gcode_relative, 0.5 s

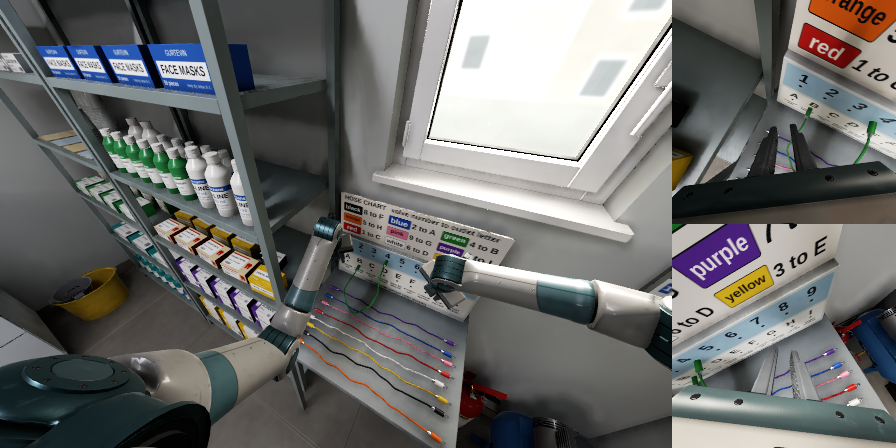R 682 -106 1020, 45 -7 -89, -63 -73 -26, 22. L 707 251 1015, 41 3 -91, 43 -89 17, 23. Base. Camera 138 32 1672, 73 29 -62, 37 -93 0

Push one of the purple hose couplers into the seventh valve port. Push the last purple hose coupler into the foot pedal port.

T1 G91 G1 X-39.3 Y-98.8 Z-39.3 A-0.3 B3.0 C-26.3 S26.5
T2 G91 G1 X-6.7 Y27.3 Z-35.1 A-2.5 B0.6 C26.3 S23.2
